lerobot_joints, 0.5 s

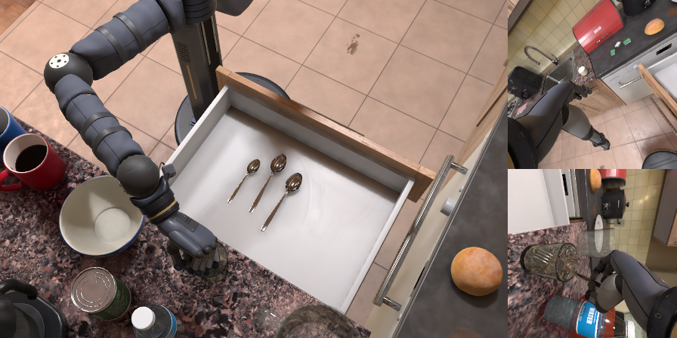R joints 88 116 -79 90 88 -42 -53, 351 -777 1149, 20 -67 -71, 97 24 5, 0, tips 18 36 107, 19 53 108, 7 45 62, -10 43 56, -22 41 51. L joints 131 10 -82 93 -85 98 -97, 438 -54 1332, 0 0 -100, -100 0 0, 96, tips 15 12 123, 21 -106 124, 4 -106 125, -13 -107 122, -28 -104 102. Torso joints 738. Camera 563 -901 2063, -20 37 -91, 91 42 -3
{"right_j1.pos": 87.6, "right_j2.pos": 115.6, "right_j3.pos": -79.1, "right_j4.pos": 89.9, "right_j5.pos": 88.0, "right_j6.pos": -41.6, "right_j7.pos": -52.7, "right_grip.pos": 0, "right_thumb_x.pos": 17.8, "right_thumb_y.pos": 35.8, "right_thumb_z.pos": 106.9, "right_index_x.pos": 18.9, "right_index_y.pos": 53.3, "right_index_z.pos": 107.6, "right_middle_x.pos": 6.6, "right_middle_y.pos": 45.4, "right_middle_z.pos": 62.3, "right_ring_x.pos": -10.2, "right_ring_y.pos": 42.8, "right_ring_z.pos": 55.7, "right_little_x.pos": -21.6, "right_little_y.pos": 41.4, "right_little_z.pos": 50.6, "left_j1.pos": 131.3, "left_j2.pos": 10.2, "left_j3.pos": -82.4, "left_j4.pos": 92.7, "left_j5.pos": -85.4, "left_j6.pos": 98.1, "left_j7.pos": -96.9, "left_grip.pos": 100, "left_thumb_x.pos": 15.0, "left_thumb_y.pos": 12.0, "left_thumb_z.pos": 123.1, "left_index_x.pos": 21.1, "left_index_y.pos": -105.6, "left_index_z.pos": 124.2, "left_middle_x.pos": 4.0, "left_middle_y.pos": -106.2, "left_middle_z.pos": 125.3, "left_ring_x.pos": -12.6, "left_ring_y.pos": -106.9, "left_ring_z.pos": 121.5, "left_little_x.pos": -28.2, "left_little_y.pos": -104.4, "left_little_z.pos": 102.2, "t1.pos": 737.7}

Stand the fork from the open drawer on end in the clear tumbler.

{"right_j1.pos": 87.5, "right_j2.pos": 115.9, "right_j3.pos": -79.6, "right_j4.pos": 90.2, "right_j5.pos": 88.0, "right_j6.pos": -41.0, "right_j7.pos": -52.6, "right_grip.pos": 0, "right_thumb_x.pos": 18.9, "right_thumb_y.pos": 43.8, "right_thumb_z.pos": 102.0, "right_index_x.pos": 19.3, "right_index_y.pos": 49.1, "right_index_z.pos": 106.1, "right_middle_x.pos": 6.6, "right_middle_y.pos": 45.5, "right_middle_z.pos": 62.3, "right_ring_x.pos": -10.4, "right_ring_y.pos": 43.2, "right_ring_z.pos": 56.1, "right_little_x.pos": -21.2, "right_little_y.pos": 41.5, "right_little_z.pos": 50.5, "left_j1.pos": 131.3, "left_j2.pos": 10.2, "left_j3.pos": -82.4, "left_j4.pos": 92.7, "left_j5.pos": -85.4, "left_j6.pos": 98.1, "left_j7.pos": -96.9, "left_grip.pos": 100, "left_thumb_x.pos": 15.0, "left_thumb_y.pos": 12.0, "left_thumb_z.pos": 123.1, "left_index_x.pos": 21.1, "left_index_y.pos": -105.6, "left_index_z.pos": 124.2, "left_middle_x.pos": 4.0, "left_middle_y.pos": -106.2, "left_middle_z.pos": 125.3, "left_ring_x.pos": -12.6, "left_ring_y.pos": -106.9, "left_ring_z.pos": 121.5, "left_little_x.pos": -28.2, "left_little_y.pos": -104.4, "left_little_z.pos": 102.2, "t1.pos": 737.7}
